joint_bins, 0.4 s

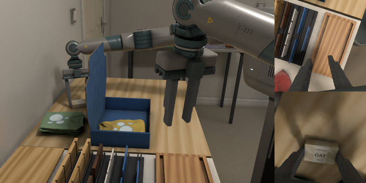R joints 72 47 -70 41 -86 87 -98, 703 -536 21, 0 30 -96, -100 1 0, 78. L joints 94 37 -76 102 99 -99 -23, 595 162 261, 0 -10 -99, -100 0 0, 41. Torso joints 702. Base. Camera 913 647 557, -37 -85 -37, -92 39 3

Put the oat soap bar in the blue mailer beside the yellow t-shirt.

131 130 128 130 128 131 129 149 128 128 128 128 128 128 128 81 128 128 128 128
